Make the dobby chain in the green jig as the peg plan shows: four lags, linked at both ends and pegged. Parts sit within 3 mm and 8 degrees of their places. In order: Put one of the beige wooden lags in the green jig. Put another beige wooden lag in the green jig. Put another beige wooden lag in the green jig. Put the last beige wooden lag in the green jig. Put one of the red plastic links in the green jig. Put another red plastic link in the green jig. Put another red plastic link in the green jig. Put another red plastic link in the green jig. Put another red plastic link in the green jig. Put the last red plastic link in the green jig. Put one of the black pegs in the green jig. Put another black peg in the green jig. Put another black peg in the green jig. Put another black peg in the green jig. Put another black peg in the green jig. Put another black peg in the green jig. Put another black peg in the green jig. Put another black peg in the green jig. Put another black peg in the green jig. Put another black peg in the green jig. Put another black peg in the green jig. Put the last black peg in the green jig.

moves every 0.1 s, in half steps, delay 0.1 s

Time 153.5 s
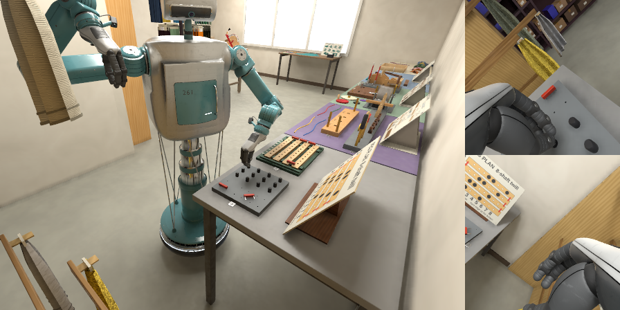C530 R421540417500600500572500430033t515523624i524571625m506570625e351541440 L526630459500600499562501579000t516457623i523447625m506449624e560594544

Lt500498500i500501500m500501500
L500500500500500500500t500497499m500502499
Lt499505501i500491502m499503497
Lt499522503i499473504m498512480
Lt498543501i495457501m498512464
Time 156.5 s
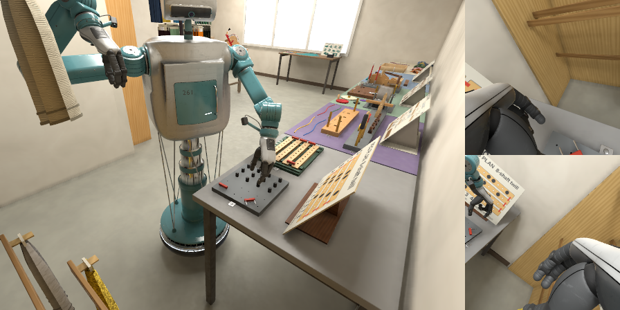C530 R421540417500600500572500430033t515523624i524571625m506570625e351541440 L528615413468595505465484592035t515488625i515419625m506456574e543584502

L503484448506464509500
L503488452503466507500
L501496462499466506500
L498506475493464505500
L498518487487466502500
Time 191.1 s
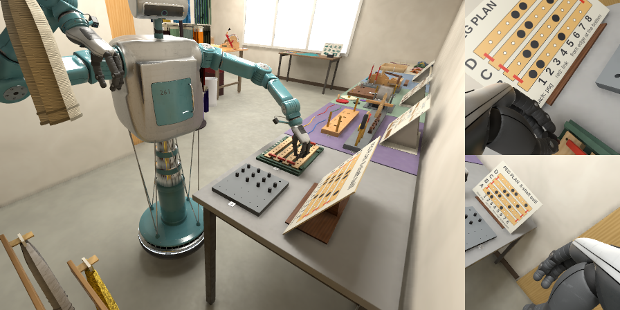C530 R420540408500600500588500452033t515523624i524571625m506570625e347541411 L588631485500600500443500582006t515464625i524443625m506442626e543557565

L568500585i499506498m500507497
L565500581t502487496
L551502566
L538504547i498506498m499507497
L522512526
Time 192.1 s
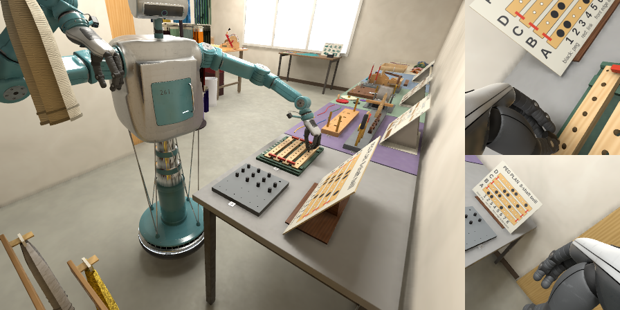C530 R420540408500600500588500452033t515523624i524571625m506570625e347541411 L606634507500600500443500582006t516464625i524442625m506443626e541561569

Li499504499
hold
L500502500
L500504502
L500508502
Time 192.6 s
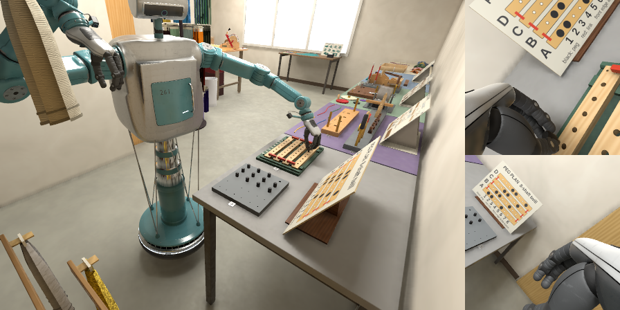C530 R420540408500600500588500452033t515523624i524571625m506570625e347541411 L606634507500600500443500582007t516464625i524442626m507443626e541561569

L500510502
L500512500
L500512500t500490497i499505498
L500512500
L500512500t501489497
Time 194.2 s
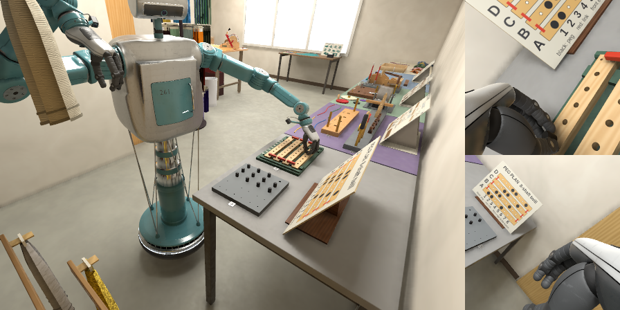C530 R420540408500600500588500452033t515523624i524571625m506570625e347541411 L606641507500600500443500582006t516464625i524443625m506443625e540565566

hold
hold
hold
Lt501490497i499504499m500504499
Lt500497499i500501499m500501499
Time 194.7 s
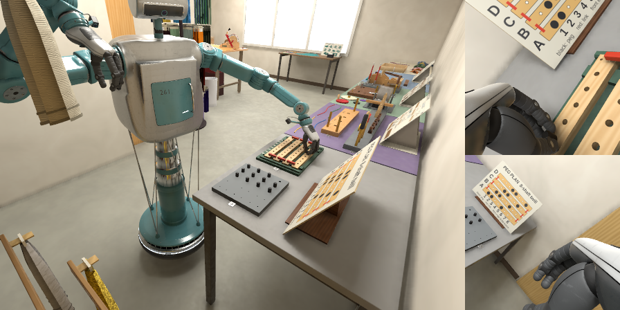C530 R420540408500600500588500452033t515523624i524571625m506570625e347541411 L606641508500600500443500582006t516464625i524443625m506443625e540565566

Lt500501500i500499500m500499500
Lt500501500i500499500
Lt500502500i500498500m500498500
Lt500502500i500497500m500497500
Lt500506500i500494500m500494500
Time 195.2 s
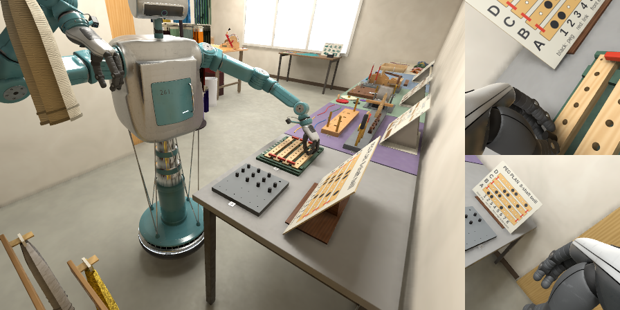C530 R420540408500600500588500452033t515523624i524571625m506570625e347541411 L606641507500600500443500582010t516466625i525441625m506441625e540565566

Lt500506500m500494500
Li499496500
hold
Lm501499500
hold
L500496500t499500500
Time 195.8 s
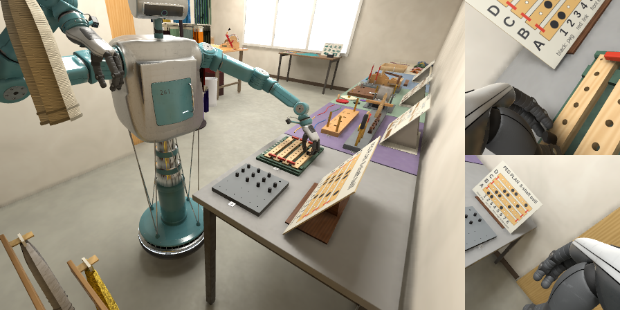C530 R420540408500600500588500452033t515523624i524571625m506570625e347541411 L606641507500600500443500582023t516472625i524434625m506434625e540565566

L500476500
L499458496t500501500i500499500m500499500
L489464484
L473484467
L459496448
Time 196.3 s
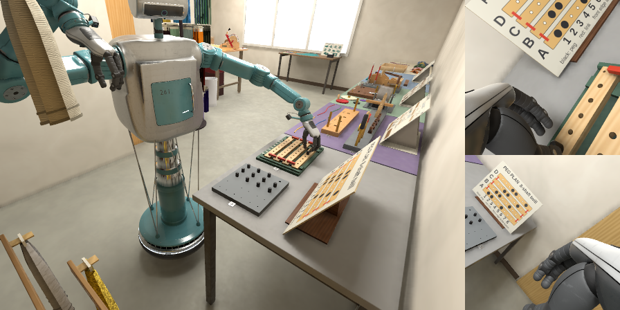C530 R420540408500600500588500452033t515523624i524571625m506570625e347541411 L603635504500600500443500582025t515473625i524434625m507433625e541561569

L445500431
L437502420
L436502417e504496468
L434504415e501500462
L434502415e498506457
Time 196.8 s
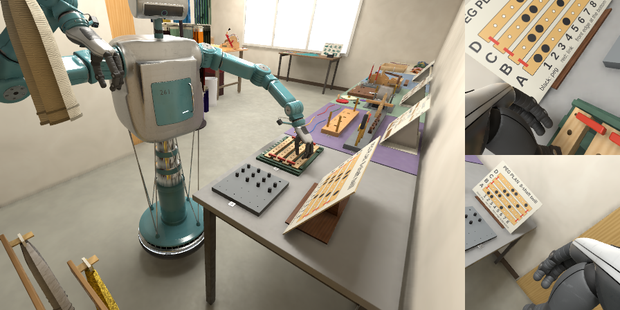C530 R420540408500600500588500452033t515523624i524571625m506570625e347541411 L587635483500600500443500582025t515473625i524434625m507433625e542560562

L432502415e494510452
L434502415e493512446
L434504417e490512441
L434502415
L434500415
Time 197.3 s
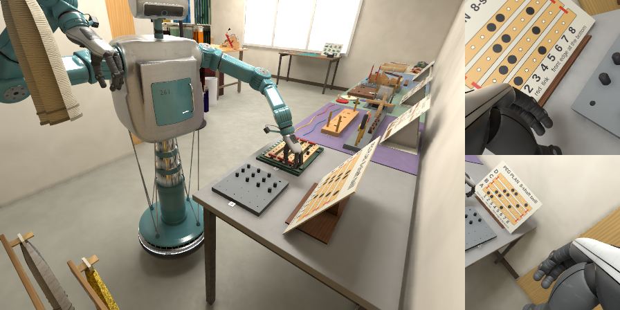C530 R420540408500600500588500452033t515523624i524571625m506570625e347541411 L569636461500600500443500582025t515473625i524434625m507433625e540563547

L436504417
L440504424
L447502434
L462500453
L477500471
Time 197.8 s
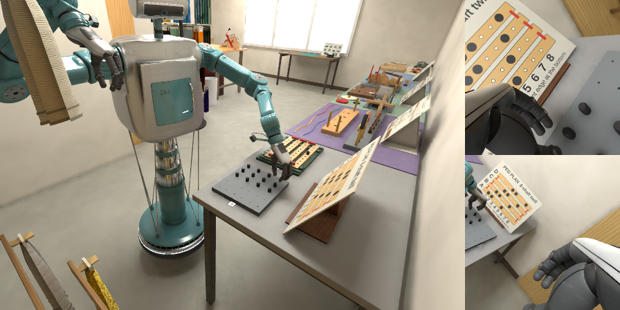C530 R420540408500600500588500452033t515523624i524571625m506570625e347541411 L555636443500600500443500582025t515473625i524434625m507433625e534566534

L490500486
L497500495
hold
hold
L500514502
L500528502e495508495
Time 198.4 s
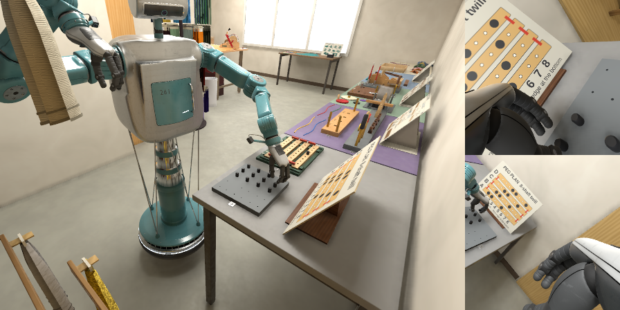C530 R420540408500600500588500452033t515523624i524571625m506570625e347541411 L553637441500600500443500582025t515473625i524434625m507433625e532567530

L500534500e491510492
L500530500498500500500e491512494
L498520502
hold
hold
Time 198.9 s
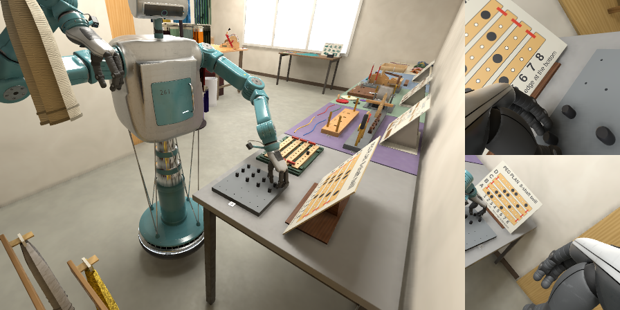C530 R420540408500600500588500452033t515523624i524571625m506570625e347541411 L553643441500600499443501582025t515473625i524434625m507433625e530570529

Lt500496500i500502500m500503500
Lt500493500i500504500m500505500
Li500504500m500505500
Lt500494500i500504500m500506500
Lt500494500i500504500m500506500
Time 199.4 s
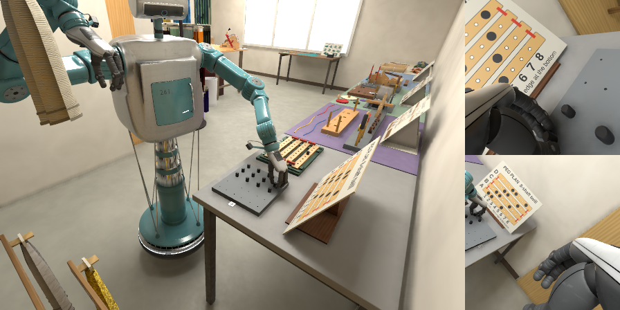C530 R420540408500600500588500452033t515523624i524571625m506570625e347541411 L553643441500600499443501582013t516467625i524438625m507439626e530570529

Lt500494500i500504500m500506500
Lt499499499i500505500m500501499
Li500505500
Lt500493498i500501499m499504498
Lt501488497i499501499m499506498
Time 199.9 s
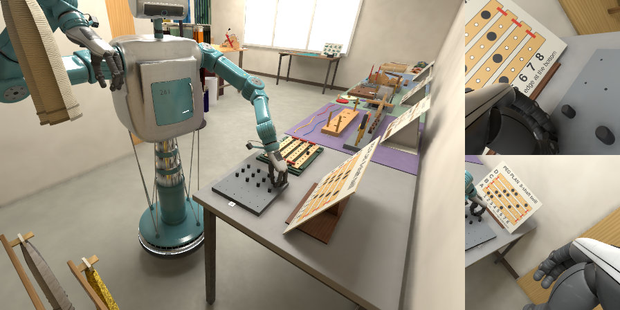C530 R420540408500600500588500452033t515523624i524571625m506570625e347541411 L553643441500600499443501582009t515466625i524442626m507442625e530570529

L500496500t502487497i499501499
L500476500i499503499m500506498
L502454500t501490497i499505498
L506442503
L510444512
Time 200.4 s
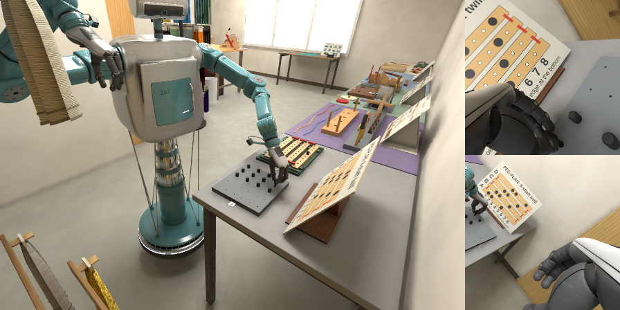C530 R420540408500600500588500452033t515523624i524571625m506570625e347541411 L553635441500600499443501582006t516463625i524441625m506442626e533566531

L523464531
L540488550
L556498571e526486559
L566500583e526482570
L571500590
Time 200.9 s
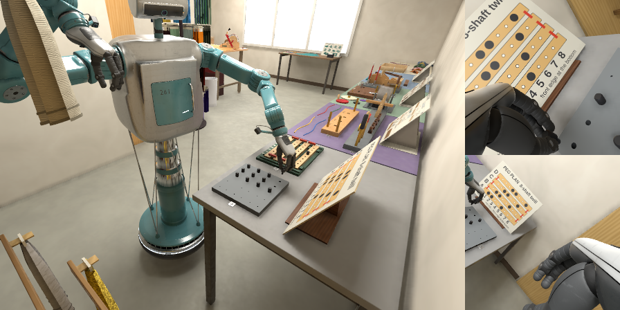C530 R420540408500600500588500452033t515523624i524571625m506570625e347541411 L563631453500600499443501582006t516463625i524441625m506442626e538563541

L571502592
L573500592
L573500590
L571500590
L571500590
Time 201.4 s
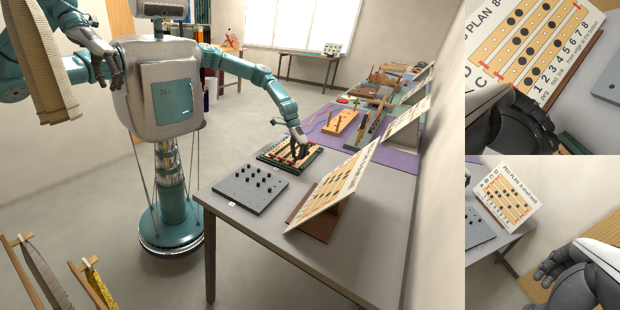C530 R420540408500600500588500452033t515523624i524571625m506570625e347541411 L583631478500600499443501582006t516463625i524441625m506442626e542560560

L569500590e504488537
L566500585
L557500569t500489496m500507497
L541504552t500488496i499506498
L523514529t500487496
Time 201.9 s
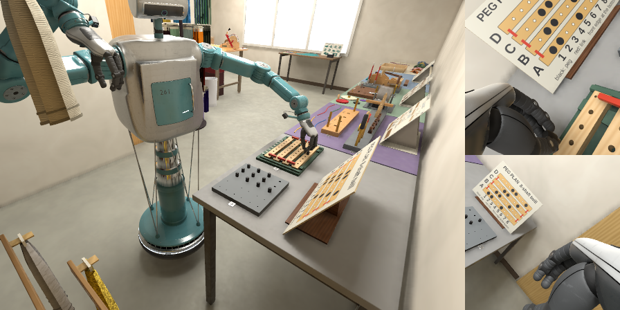C530 R420540408500600500588500452033t515523624i524571625m506570625e347541411 L600631500500600499443501582006t516463625i524441625m507442626e542558570

L510522512
L502516502
L500506500t501487496
hold
hold
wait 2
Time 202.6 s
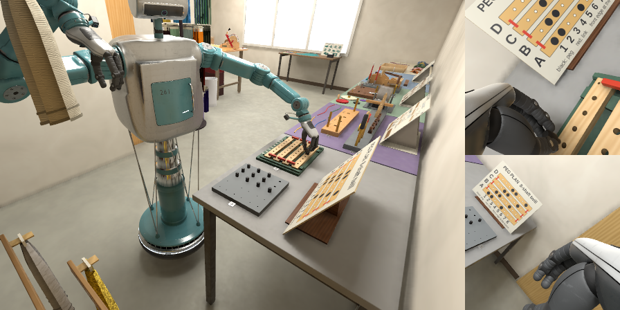C530 R420540408500600500588500452033t515523624i524571625m506570625e347541411 L602634502500600500443501582006t516463625i524441625m507442626e542560569

hold
L500498498
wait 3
L500502500
L499504504500500498500
L499508504
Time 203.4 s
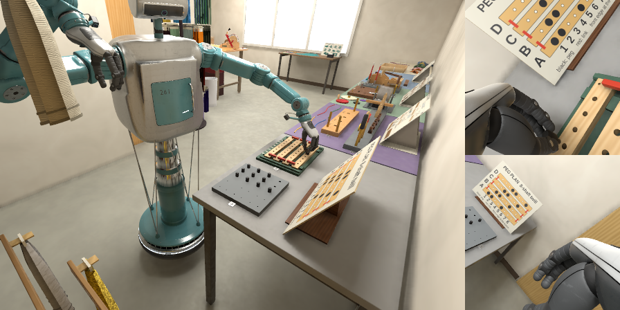C530 R420540408500600500588500452033t515523624i524571625m506570625e347541411 L602634501501600500443501582006t516463625i524441625m507442626e542560569

L499510504
L500512500
L500512500
L500512500
L500512500
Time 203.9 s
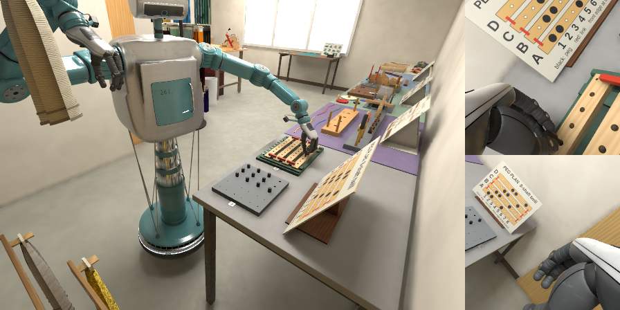C530 R420540408500600500588500452033t515523624i524571625m506570625e347541411 L602637502501600500443501582006t516463625i524441625m507442626e541562569

L500512500
L500512500
L500512500
L500512500
L500512500
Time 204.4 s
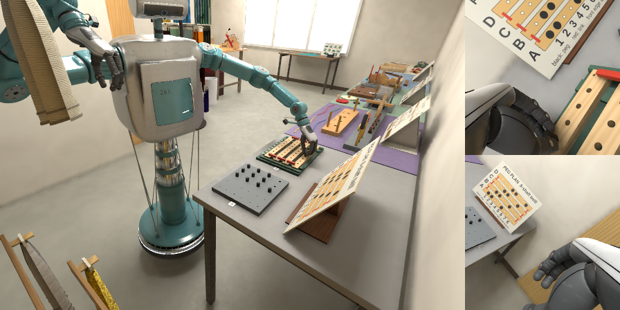C530 R420540408500600500588500452033t515523624i524571625m506570625e347541411 L602640502501600500443501582006t516463625i524441625m507442626e541564567

L500510500
hold
hold
Lt501488496
L500504500t500495498i499502499m500503499
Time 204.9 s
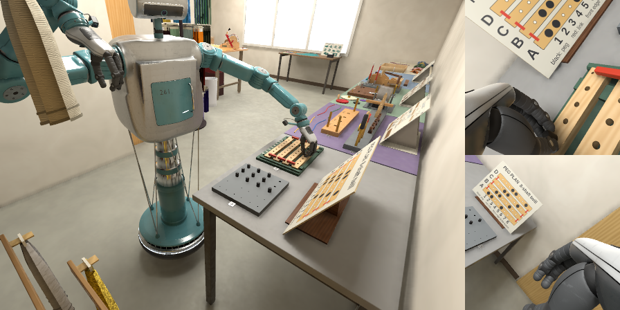C530 R420540408500600500588500452033t515523624i524571625m506570625e347541411 L602641502501600500443501582006t516463625i524441625m507442626e540564567

Lt500501500i500499500m500499500
hold
Lt500501500i500498500m500498500
Lt500501500i500497500m500497500
Lt500503500i500496500m500495500
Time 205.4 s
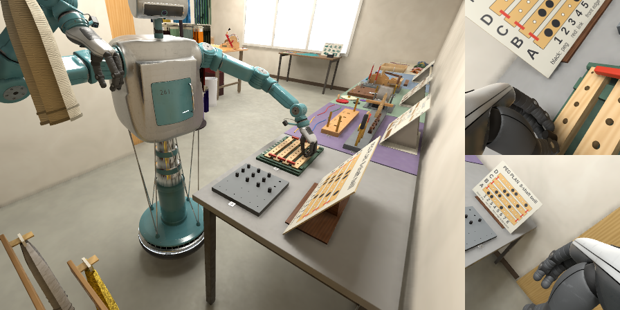C530 R420540408500600500588500452033t515523624i524571625m506570625e347541411 L602642502501600500443501582011t516466625i524439625m507440625e540564567

Lt500508499i500492500m500492500
Li500495500m500495500
Lt500504500i500498501
Li500501501m499500500
L500482500i500502500
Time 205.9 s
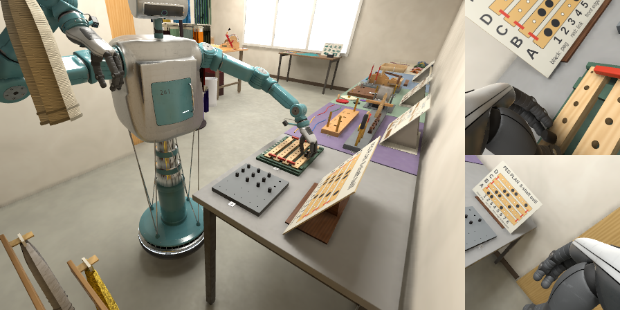C530 R420540408500600500588500452033t515523624i524571625m506570625e347541411 L602642502501600500443501582024t516473624i524433626m507434625e540564567

L498456498i500501500
L490456486t500501500m500499500
L477478471i500499500
L460496448e504488489
L446502429e505492474
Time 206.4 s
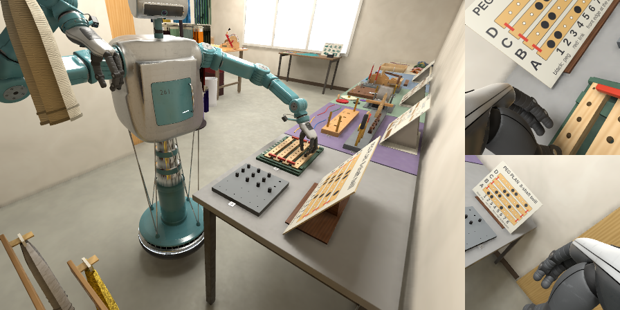C530 R420540408500600500588500452033t515523624i524571625m506570625e347541411 L598635498501600500443501582025t515473625i524434626m506433626e542560569

L436502417e502498466
L432502415e501504458
L430502412
L433502411
L432502413500500502500
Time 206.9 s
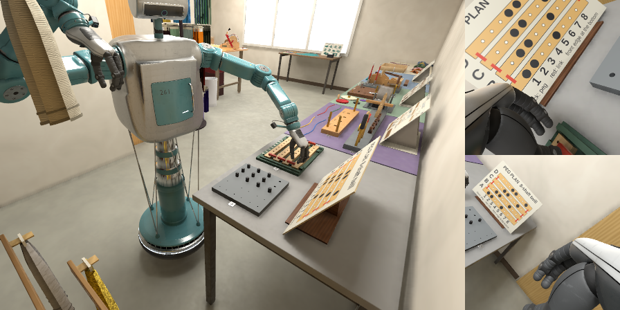C530 R420540408500600500588500452033t515523624i524571625m506570625e347541411 L581635475501600500443501582025t515474625i524433626m506433626e542560560

L430504412
L430502412
L432502413e480510427
L432502413e475508424
L432502413e469508421
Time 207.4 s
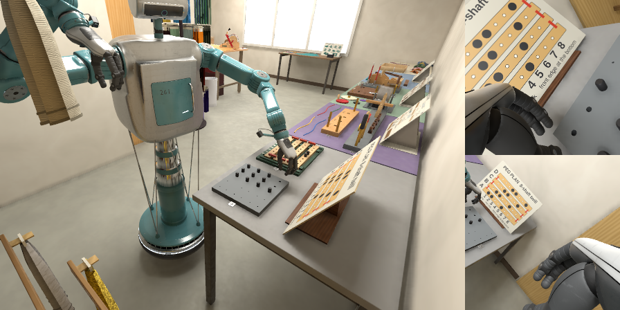C530 R420540408500600500588500452033t515523624i524571625m506570625e347541411 L561636450500600500443501582025t515474625i524433626m506433626e537565538

L433504419
L440502424500500500500
L455502443
L470500462
L485500483
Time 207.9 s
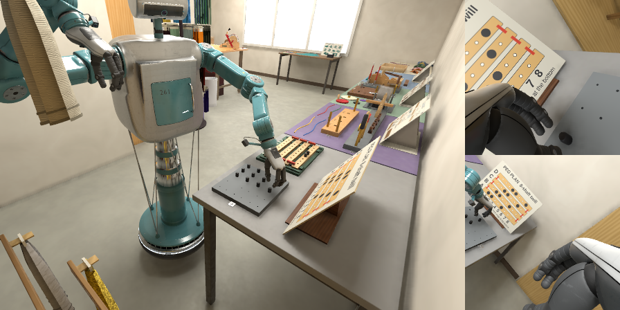C530 R420540407500600500588500452033t515523624i524571625m506570625e347541411 L547636433500600500443500582025t515474625i524433626m506433626e529567524

hold
L500502500
hold
hold
L500510500
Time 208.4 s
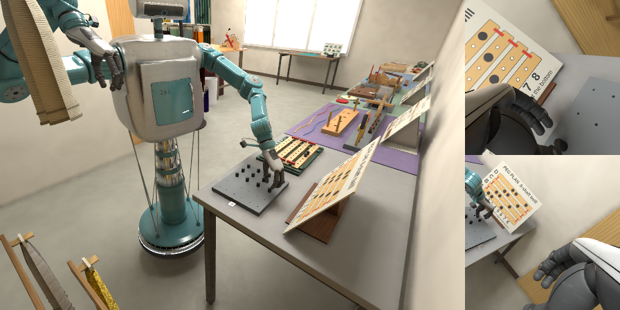C530 R420540408500600500588500452033t515523624i524571625m506570625e347541411 L546636432500600500443500582025t515474625i524433626m506433626e527567522

L502522500
L502532500502502500500
L500532500
L498524500
hold
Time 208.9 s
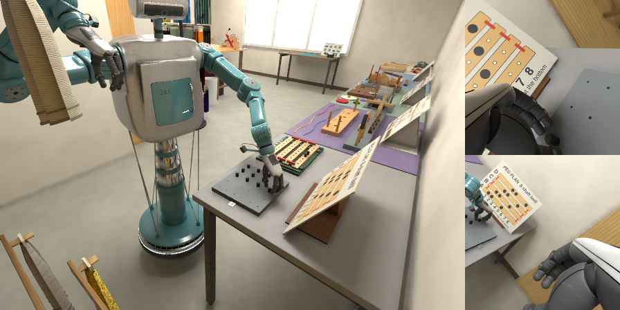C530 R420540408500600500588500452033t515523624i524571625m506570625e347541411 L546643432500600501444499583025t515474625i524433626m506433626e524570520

hold
Lt500497500i500502500m500502500
Lt500493500i500506500m500506500
hold
Lt500494500i500506500m500506500
Lt500494500i500506500m500506500
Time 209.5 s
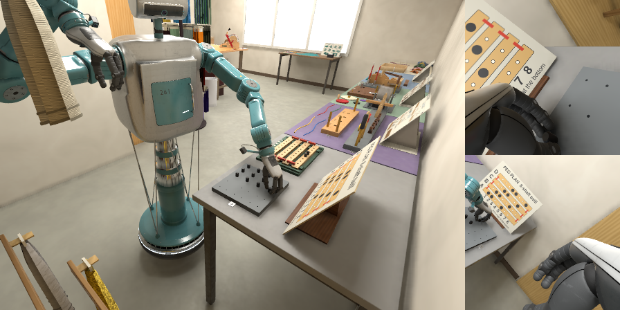C530 R420540408500600500588500452033t515523624i524571625m506570625e347541411 L546644432500600500444500583014t516468625i524439626m506438626e524570520

Lt500494500i500506500m500506500
Lt500499499i500506499m500506499
Lt500495498i499502499m500502499
Lt500489496i499503498m500503497
Lt501484495i498504498m500504497
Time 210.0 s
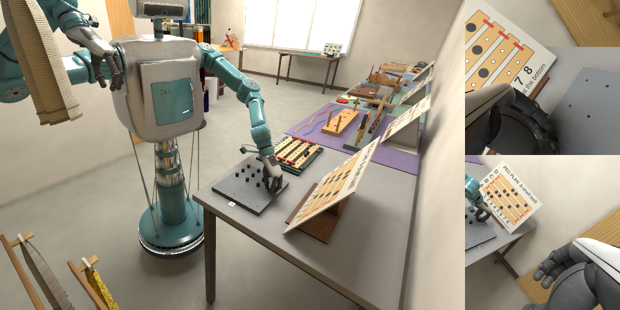C530 R420540408500600500588500452033t515523624i524571625m506570625e347541411 L546643432500600500444500583008t515467625i524444626m506443626e524570520

hold
L500486500i499506498m499506497
L500468500t502487496
L504448501
L505438505e528466515
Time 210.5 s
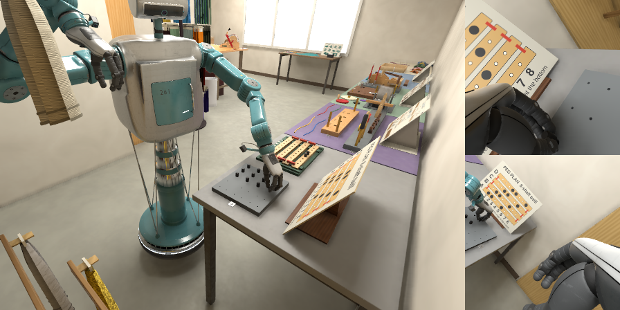C530 R420540408500600500588500452033t515523624i524571625m506570625e347541411 L546640432500600500444500583006t515464624i524443625m506442625e525569521

L513450517e530470524
L525478533e527484533
L540496552e530494548
L553498566e533494563
L561500578e532494571
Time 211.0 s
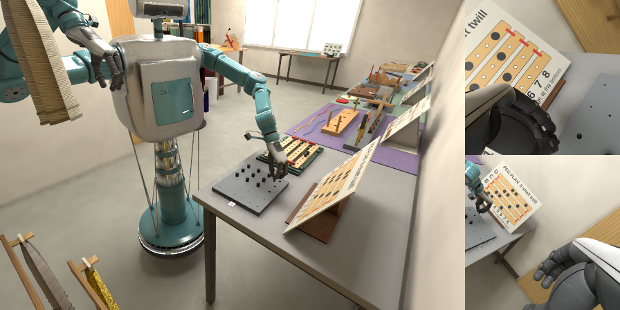C530 R420540408500600500588500452033t515523624i524571625m506570625e347541411 L553631440500600500444500583006t515464624i525443625m506443625e535563533

L565500581e528490572
L564502583e524490569
L564502583e520490569
L566500583e517490564
L565500581e511488561
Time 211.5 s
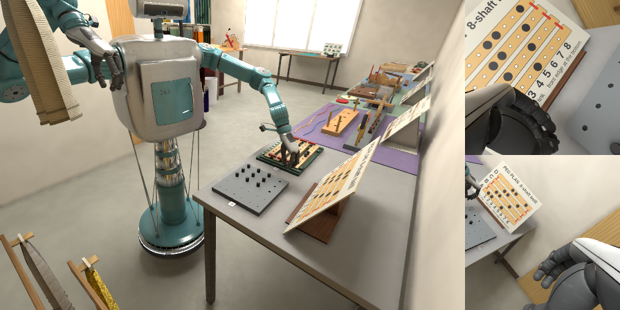C530 R420540408500600500588500452033t515523624i524571625m506570625e347541411 L570631462500600500444500583006t515464624i525443625m506443625e541560551

L563500578
L562500576i498507498m500505499
L550500564
L536502547
L522510526
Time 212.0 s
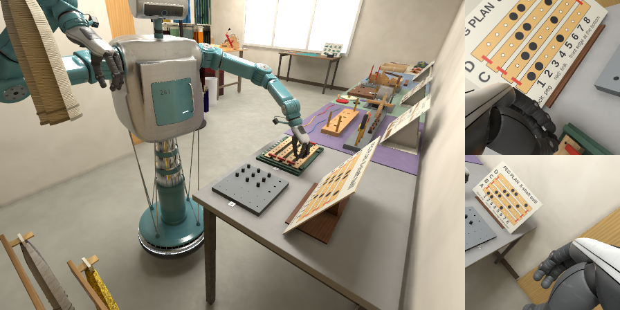C530 R420540408500600500588500452033t515523624i524571625m506570625e347541411 L585631480500600500444500583006t515463624i524443626m506443625e542559562

L510518512
L502518502i498506497m500506497
hold
hold
hold
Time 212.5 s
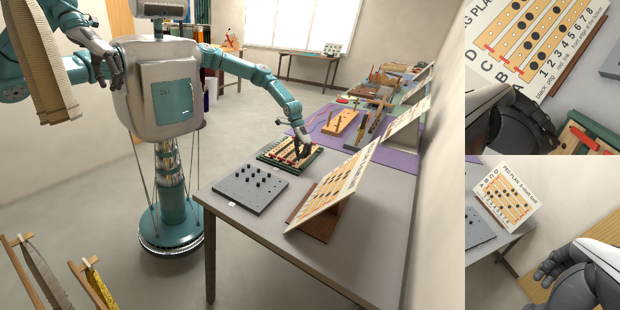C530 R420540408500600500588500452033t515523624i524571625m506570625e347541411 L588634484500600501444499583001t516461624i523445624m506444625e542560563

L502502500500500502500
L502504500497500504500
L502508500497500504500
L502510502t500491497i499506498m500503499
L500512500
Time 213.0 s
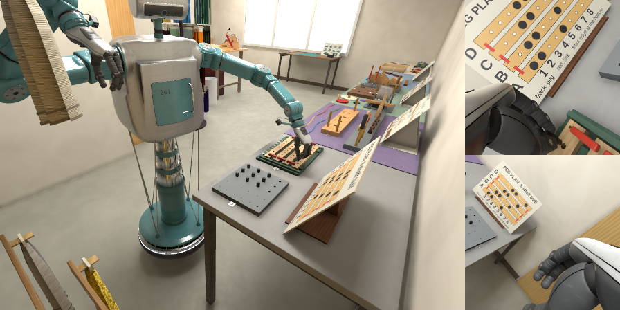C530 R420540408500600500588500452033t515523624i524571625m506570625e347541411 L588635484498600499444499583001t516461624i523444625m506445624e542561562

L498512500
L498512500
L500512500
L500512500
L500514500
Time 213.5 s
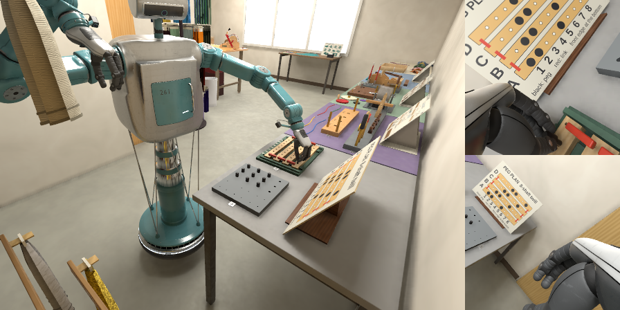C530 R420540408500600500588500452033t515523624i524571625m506570625e347541411 L588638484498600499444499583003t515462624i524443625m506444625e541562561

L500500500
hold
hold
hold
hold
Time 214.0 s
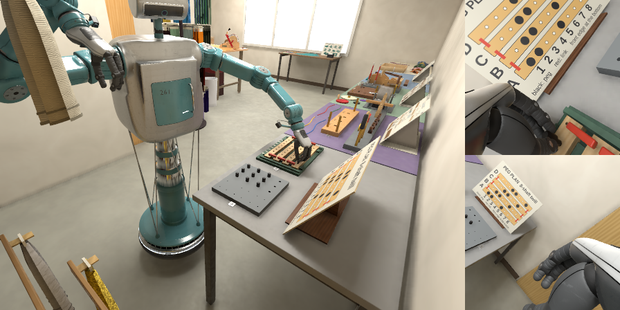C530 R420540408500600500588500452033t515523624i524571625m506570625e347541411 L588638484498600499444499583005t515463624i524443625m506443625e541562561

hold
hold
L500488502
L500478502
L500482500
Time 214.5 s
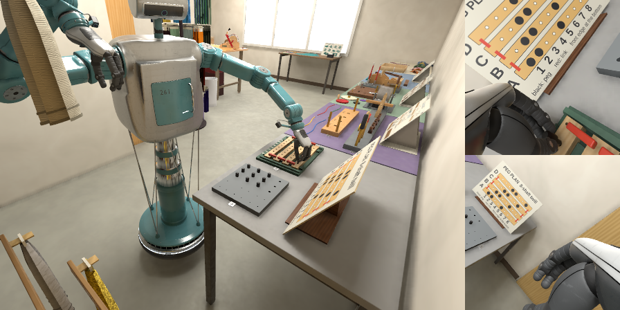C530 R420540408500600500588500452033t515523624i524571625m506570625e347541411 L588637484498600499444499583005t515463624i524443625m506443625e541562562

Lt502488496
hold
L500500500
L500500500498500500500
L500502502
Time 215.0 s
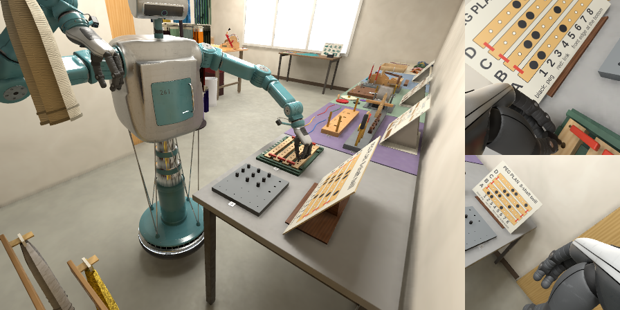C530 R420540408500600500588500452033t515523624i524571625m506570625e347541411 L588635484498600499444499583005t515464624i524443625m506443625e542561563

L502506502498500500500
L502508502
L500510500
L500512500
L500512500
